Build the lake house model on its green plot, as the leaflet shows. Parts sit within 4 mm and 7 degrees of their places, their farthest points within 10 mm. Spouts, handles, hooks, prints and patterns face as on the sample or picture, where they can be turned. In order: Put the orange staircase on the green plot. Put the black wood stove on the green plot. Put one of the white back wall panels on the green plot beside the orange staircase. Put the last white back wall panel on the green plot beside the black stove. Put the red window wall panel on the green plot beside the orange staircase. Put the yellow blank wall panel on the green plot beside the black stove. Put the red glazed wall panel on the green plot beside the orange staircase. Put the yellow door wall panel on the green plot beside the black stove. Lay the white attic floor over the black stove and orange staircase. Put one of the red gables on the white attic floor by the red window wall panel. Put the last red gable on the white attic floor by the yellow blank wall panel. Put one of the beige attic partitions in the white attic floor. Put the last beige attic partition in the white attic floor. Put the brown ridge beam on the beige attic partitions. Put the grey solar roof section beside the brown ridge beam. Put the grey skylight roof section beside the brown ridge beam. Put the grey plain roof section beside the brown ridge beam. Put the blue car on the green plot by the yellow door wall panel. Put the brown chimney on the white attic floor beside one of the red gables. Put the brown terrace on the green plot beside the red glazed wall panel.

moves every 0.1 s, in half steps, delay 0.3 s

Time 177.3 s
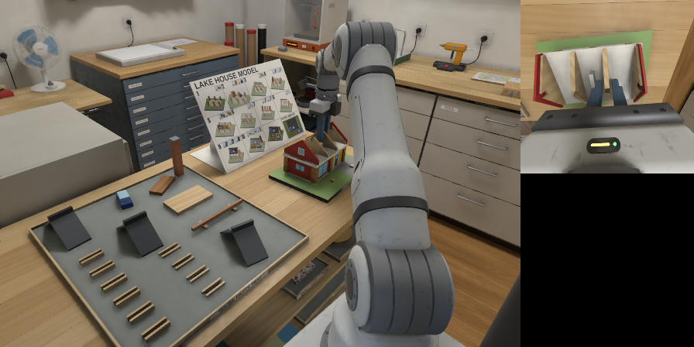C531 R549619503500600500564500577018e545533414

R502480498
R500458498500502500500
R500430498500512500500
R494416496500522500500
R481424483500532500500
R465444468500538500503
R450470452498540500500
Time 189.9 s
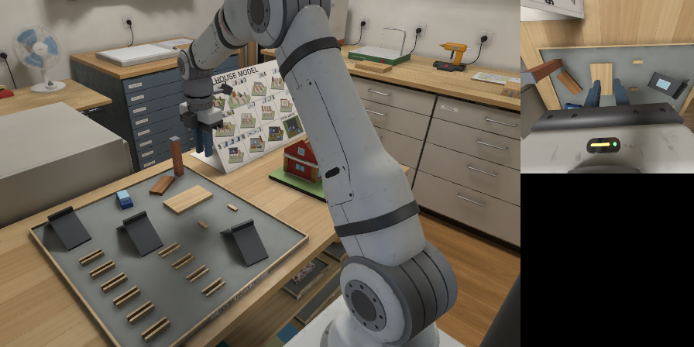C531 R458610455501600500576499436024e504514385

R392510447
R392510447
R394510447
R394512447
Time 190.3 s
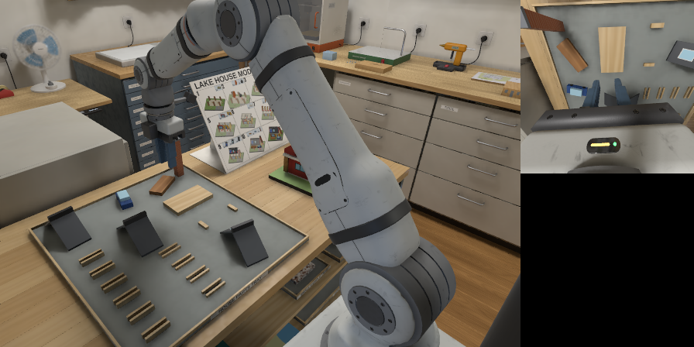C531 R436611444501600500576500436027e493518381

R394512447
R394512447498500502503
R394514447
R394516447
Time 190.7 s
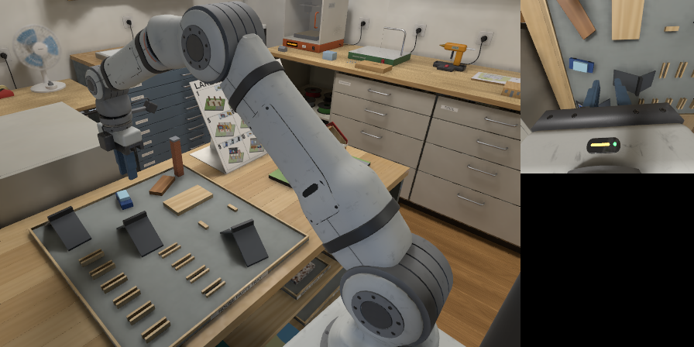C531 R414614434501600500576499436027e481526378

R400524449
R414534456
R443538471
R471534487500502500500
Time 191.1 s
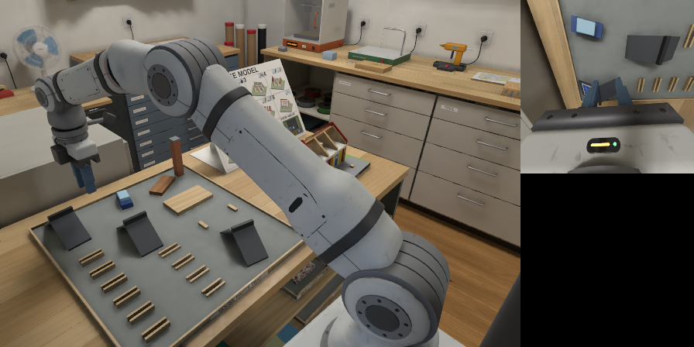C531 R392617423500600499576499436030e468540375

R492518496
hold
R500500500
hold
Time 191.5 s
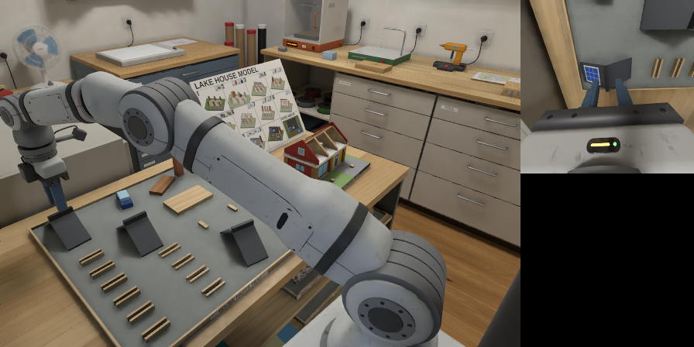C531 R382624418501600499576499435030e462550374

hold
R500512502
R500522502
R500530502
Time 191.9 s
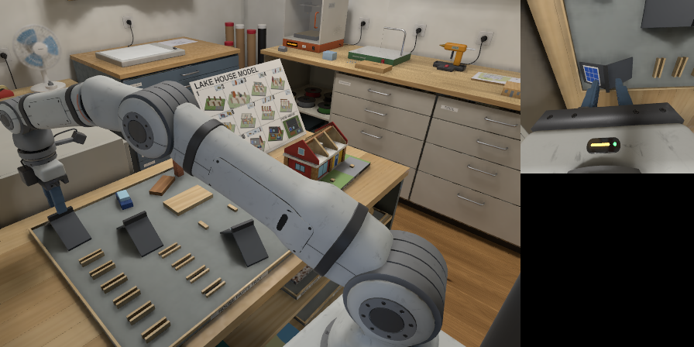C531 R382624418501600499576499435030e462550374

R500524500
R502514498
hold
hold
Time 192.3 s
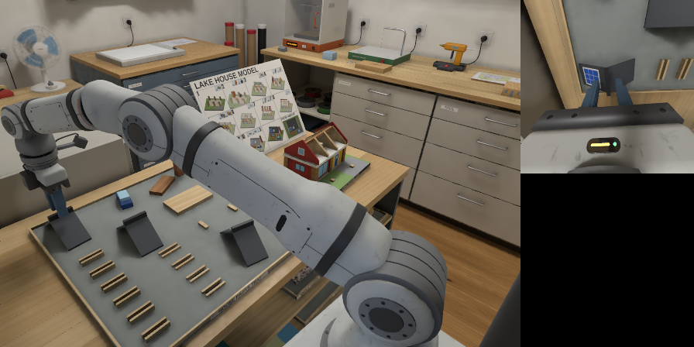C531 R381628418500600499576499435030e461551375

R500498500500500500470
hold
hold
hold
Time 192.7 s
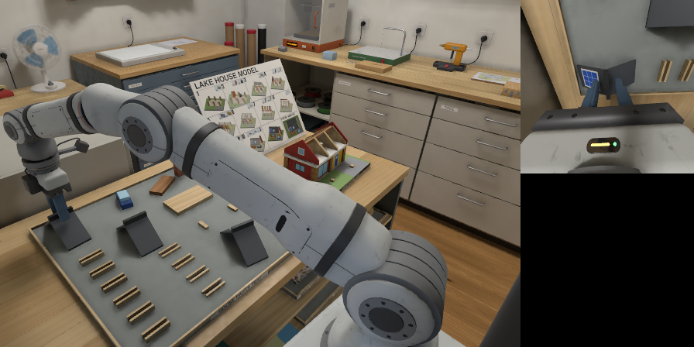C531 R382630418500600499576499435030e461551375

hold
hold
hold
hold
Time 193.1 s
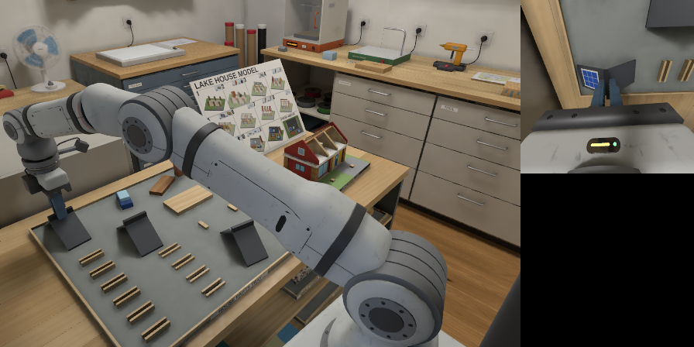C531 R382630418500600499576499435007e461552375

R500482500500498500500
R502462502500492500500
R512446505500480500500
R524446509500468500500
R535452516500462500500
R547462520500460500500
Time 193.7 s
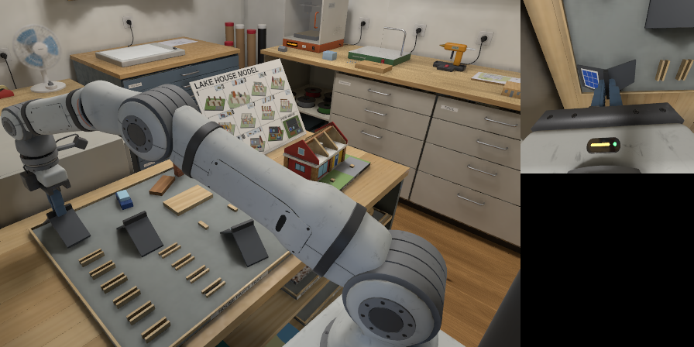C531 R382625419500600499578499438007e462549375

R555470525500460500500
R561476529500460500500
R565482531500460500500
R571484531500460498500
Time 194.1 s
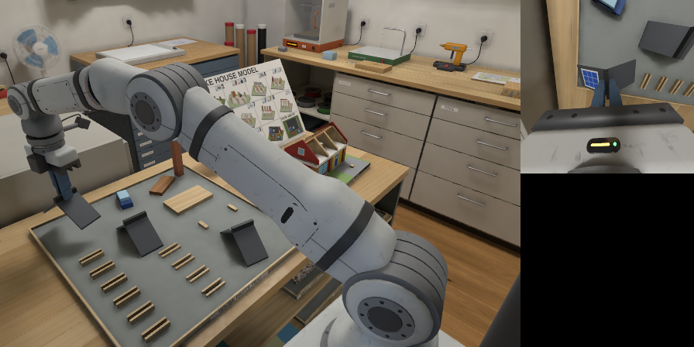C531 R390616422500600499592500461007e469538375

R573486531502462498500
R575488533502462500500
R575490533500460500500
R575490533500460500500
